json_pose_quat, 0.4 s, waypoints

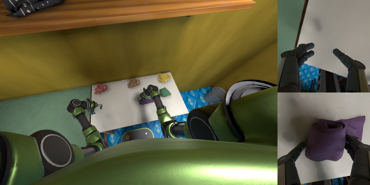R 453 -143 25, 0 -5 -100, -9 -99 5, 99, tips 0 -59 146, 12 58 147, -12 58 147. L 407 319 106, -1 0 -100, 36 -93 0, 50, tips 0 34 145, 12 -33 146, -12 -33 146. Base. Head -11 63. Camera 95 -12 945, 45 -9 -89, -19 -98 0
{"right": {"position": [0.453, -0.143, 0.025], "rotation": [0.027, 0.999, -0.043, 0.001], "gripper": 0.099, "thumb": [0.000, -0.059, 0.146], "index": [0.012, 0.058, 0.147], "middle": [-0.012, 0.058, 0.147]}, "left": {"position": [0.407, 0.319, 0.106], "rotation": [0.001, 0.984, 0.181, -0.003], "gripper": 0.050, "thumb": [0.000, 0.034, 0.145], "index": [0.012, -0.033, 0.146], "middle": [-0.012, -0.033, 0.146]}, "base": [0.000, 0.000, 0.000], "head": [-0.192, 1.098]}

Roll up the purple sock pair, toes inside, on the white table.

{"right": {"position": [0.452, -0.142, 0.020], "gripper": 0.100, "thumb": [0.000, -0.059, 0.145]}, "head": [-0.193, 1.098]}
